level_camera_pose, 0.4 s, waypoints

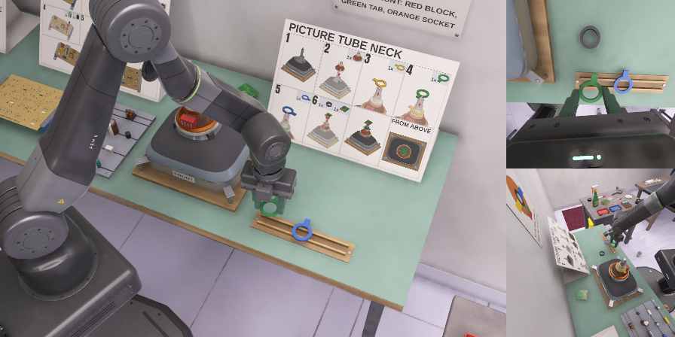R -6 1052 733, 0 100 0, 95 0 -30, 44. Base. Camera 1878, -3 78 62, 100 4 0
R499763433500600500595500470044 B500500500

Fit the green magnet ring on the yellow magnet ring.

R494746439500600499564500423034
